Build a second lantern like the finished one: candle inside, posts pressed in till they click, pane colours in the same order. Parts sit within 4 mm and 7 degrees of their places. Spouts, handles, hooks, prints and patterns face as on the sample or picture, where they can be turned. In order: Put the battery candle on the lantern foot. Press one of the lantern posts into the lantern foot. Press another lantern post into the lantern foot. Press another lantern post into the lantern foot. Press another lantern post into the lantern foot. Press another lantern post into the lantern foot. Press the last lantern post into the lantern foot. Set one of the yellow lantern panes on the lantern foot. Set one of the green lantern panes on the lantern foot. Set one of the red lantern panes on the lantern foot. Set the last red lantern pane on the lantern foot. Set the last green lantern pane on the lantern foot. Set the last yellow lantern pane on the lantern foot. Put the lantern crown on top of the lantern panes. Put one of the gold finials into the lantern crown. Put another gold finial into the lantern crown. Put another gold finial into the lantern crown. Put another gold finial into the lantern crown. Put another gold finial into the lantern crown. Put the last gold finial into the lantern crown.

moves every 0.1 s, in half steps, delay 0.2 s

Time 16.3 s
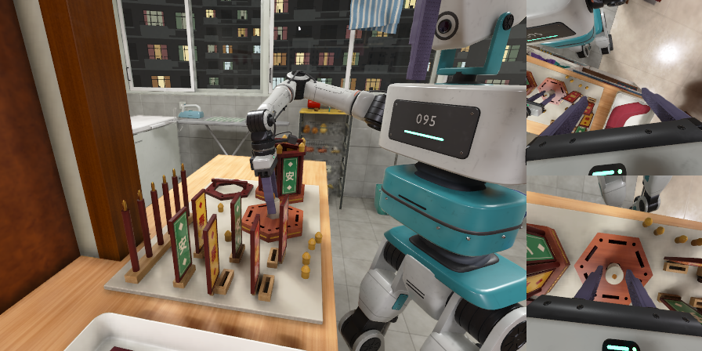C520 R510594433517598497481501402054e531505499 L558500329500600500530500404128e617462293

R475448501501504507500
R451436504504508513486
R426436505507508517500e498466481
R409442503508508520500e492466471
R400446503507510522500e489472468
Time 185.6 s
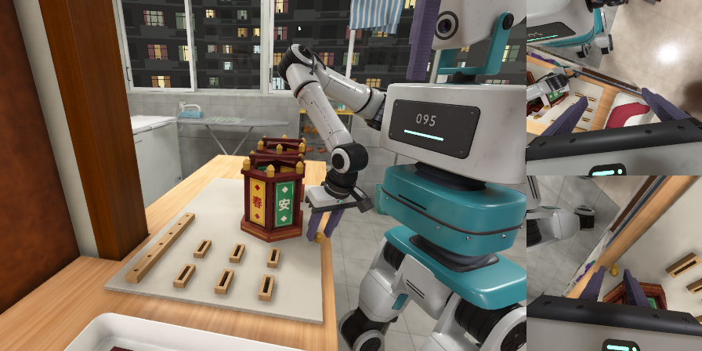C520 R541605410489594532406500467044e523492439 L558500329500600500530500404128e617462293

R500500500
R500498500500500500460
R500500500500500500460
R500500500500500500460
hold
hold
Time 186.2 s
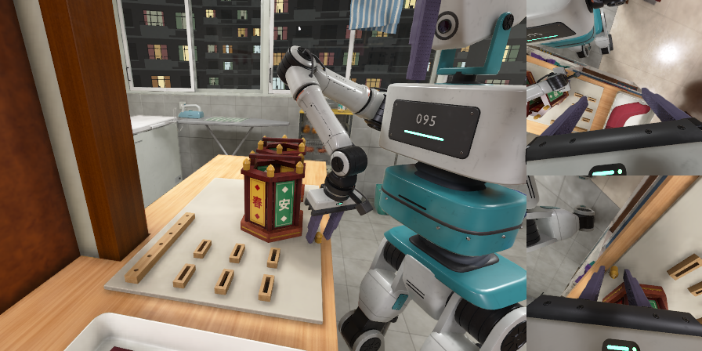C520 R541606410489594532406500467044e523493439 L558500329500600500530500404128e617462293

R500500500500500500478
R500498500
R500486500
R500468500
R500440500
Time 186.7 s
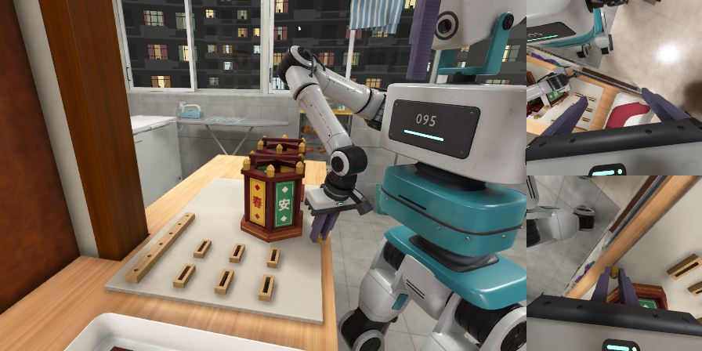C520 R540605410489594532406500467020e523493439 L558500329500600500530500404128e617462293

R500414500
R500402500
R502398501
R502396501e530450538
R499396502e533454537
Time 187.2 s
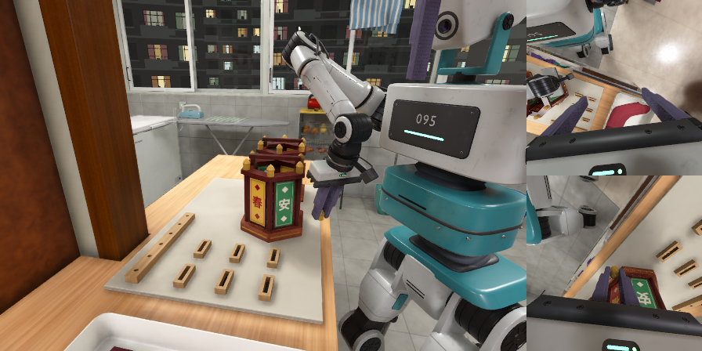C520 R541582410489594531406500467020e528480450 L558500329500600500530500404128e617462293

R496398507e530462542
R494400517e529470548
R487406534e528476559
R482416549e527486570
R476436569e523500583
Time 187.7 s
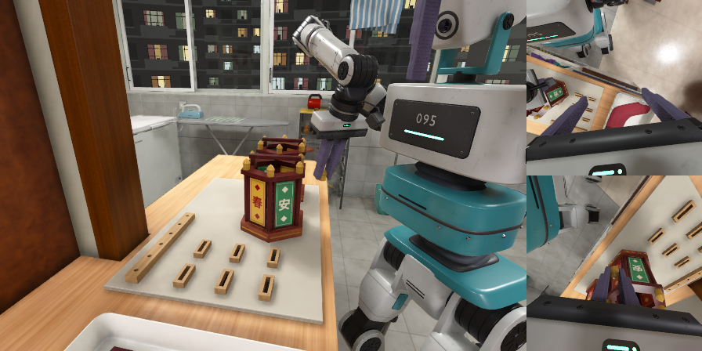C520 R539555414489594531406500467020e536470464 L558500329500600500530500404128e617462293

R471458584e519514590
R465482595e517528594
R462498597e517540594
R456506595e518550588
R450506589e518552579
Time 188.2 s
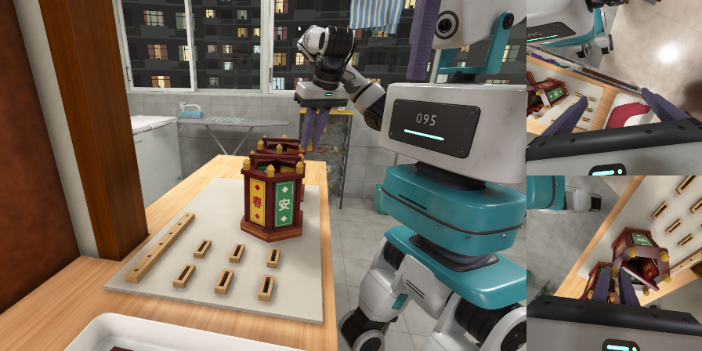C520 R531545436489594531406500467020e542476490 L558500329499600500530500404128e617462293

R440506575
R433510558
R442522535
R457532519
R477530506
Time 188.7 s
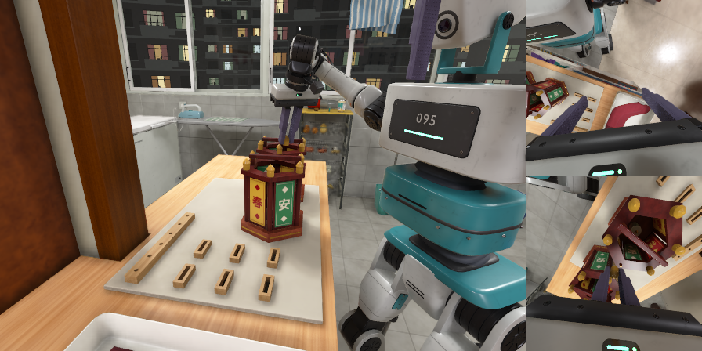C520 R516548454490594531406501467020e544488505 L558500329499600500530500404128e617462293

R493524501
R498514499
R500506500
hold
hold
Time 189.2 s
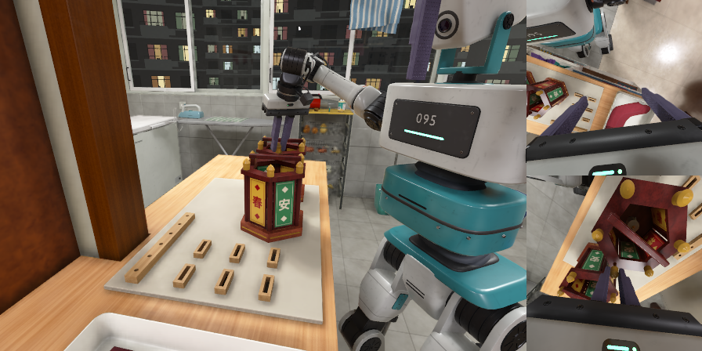C520 R513553455489594532406500467020e543491505 L558500329500600500530500404128e617462293

hold
R498510499
R499520497
R501524498
R500522500
R499516502
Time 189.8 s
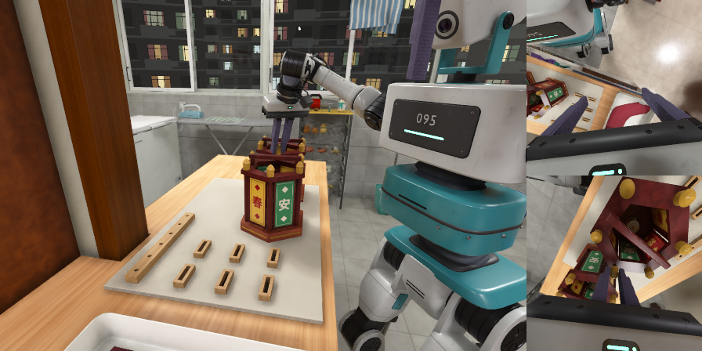C520 R513556455489594532406500467020e542492505 L558500329500600500530500404128e617462293

R499512502e503498499
R499510502
hold
hold
R500506500500500500518
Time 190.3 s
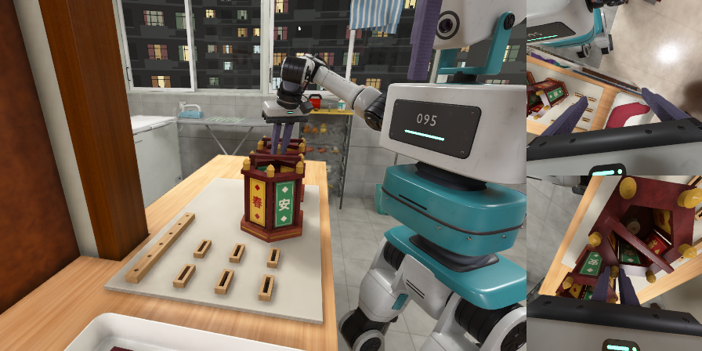C520 R513558455488594532406500467020e542491505 L558500329499600500530500404128e617462293

R500500500
R501488498
R504472497
R511452501
R518438509500500500532
R529434526
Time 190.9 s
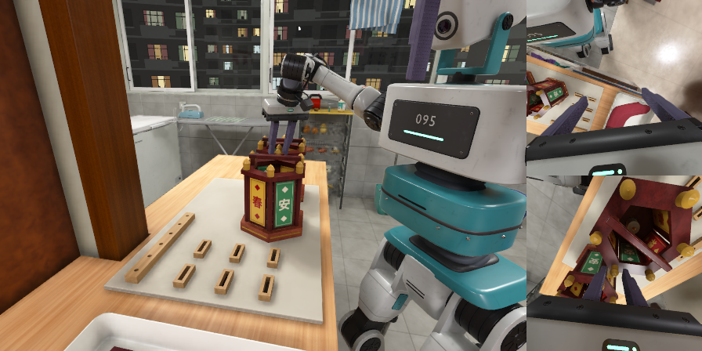C520 R514554455488594532406500467038e543490505 L558500329500600500530500404128e617462293

R536438539
R536450540e536500530
R530464533e538490522
R520476522e531486514
R511486514e521488506
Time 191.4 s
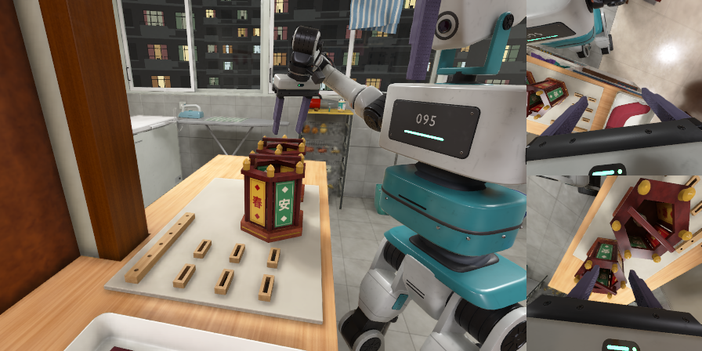C520 R522538463488594532406499467070e553489512 L558500329500600500530500404128e617462293

R505494507
hold
R500500500
hold
hold
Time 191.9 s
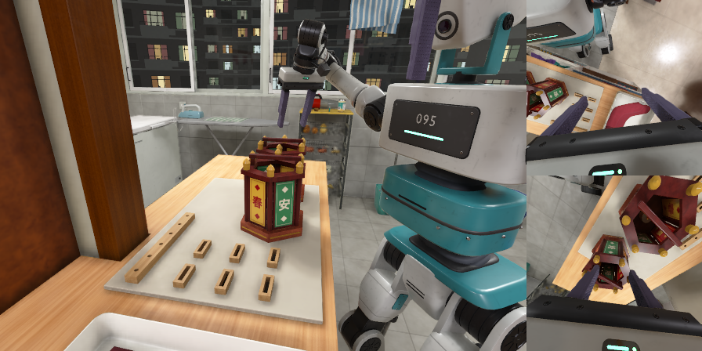C520 R524536465488594532406500467070e556487513 L558500329500600500530500404128e617462293

hold
hold
hold
hold
hold
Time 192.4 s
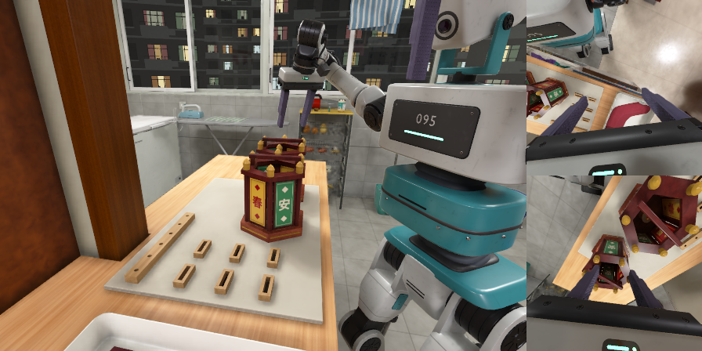C520 R524536465488594532406500467070e555487513 L558500329500600500530500404128e617462293

hold
hold
hold
hold
hold
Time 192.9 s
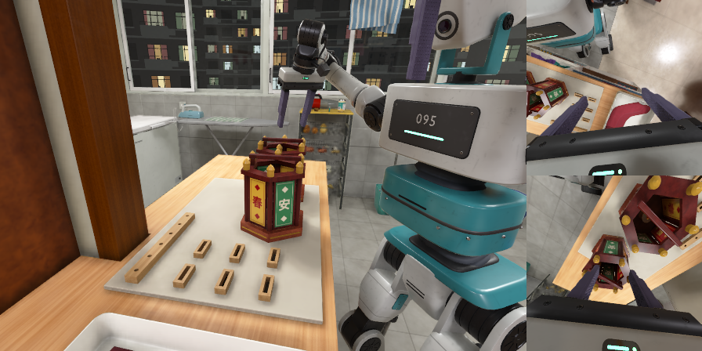C520 R524536465488594532406500467070e555487513 L558500329500600500530500404128e617462293

done
